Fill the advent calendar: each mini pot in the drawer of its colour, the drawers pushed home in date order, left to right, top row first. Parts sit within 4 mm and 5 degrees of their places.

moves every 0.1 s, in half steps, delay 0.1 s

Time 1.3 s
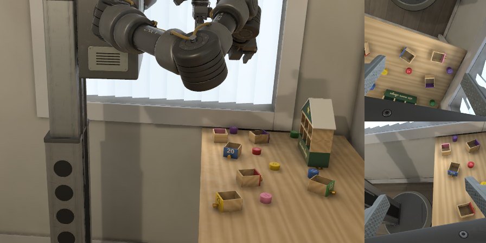C519 R531564586488562578599501515110e506545484 L515565675500600500497500600110e513484737

hold
B500500497
B498500491
B497500481
B495500471
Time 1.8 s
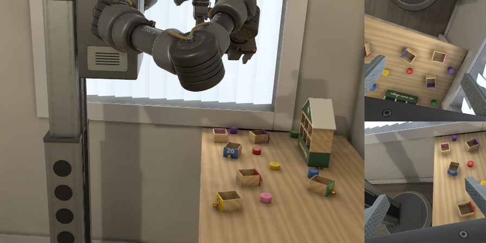C519 R530564583490562578599501512110e502545482 L516565673500600500500500600110e516484735

B494500462
R497500495 B492500454
B491500447
L498500498 B490501441
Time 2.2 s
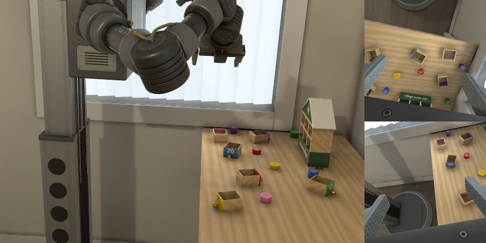C519 R520564570500562579600501499110e478545473 L518565661500600500513500599110e527484722

B489501434
B488501429
B487501426
L500498500 B486501422
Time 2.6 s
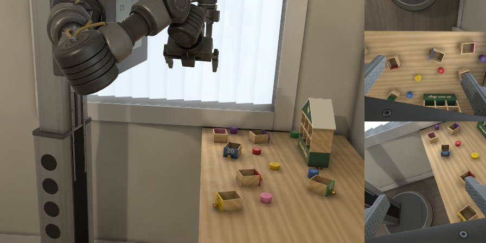C519 R504564555515562577598501480110e451545468 L519565645500600500531500595110e537484707

B486501420
B486501420
B486501420
B487501422
